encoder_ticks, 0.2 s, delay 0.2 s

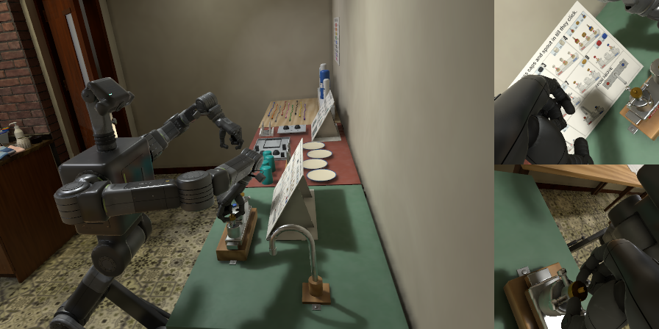R joints 92 -8 -95 65 115 -114 -139, 377 51 131, 0 0 -100, -81 -59 0, 10, tips 17 29 106, 18 63 108, 7 44 71, -10 40 63, -21 39 57. L joints 123 92 -90 129 -83 79 -160, 339 339 292, 0 0 -100, -94 34 0, 19, tips 17 -23 107, 17 -71 108, 7 -43 74, -10 -40 66, -21 -39 60. Torso joints 296. Base. Camera 664 -969 747, -19 91 -36, 98 16 -11
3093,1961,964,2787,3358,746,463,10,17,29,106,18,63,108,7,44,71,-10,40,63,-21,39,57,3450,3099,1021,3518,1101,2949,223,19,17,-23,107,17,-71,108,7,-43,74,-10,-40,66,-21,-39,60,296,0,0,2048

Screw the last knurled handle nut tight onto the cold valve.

3068,2110,1007,2878,3463,989,929,0,19,44,99,21,47,99,7,44,65,-10,40,59,-20,40,54,3450,3098,1020,3518,1100,2949,224,19,17,-23,107,17,-71,108,7,-43,74,-10,-41,66,-21,-39,60,296,0,0,2048
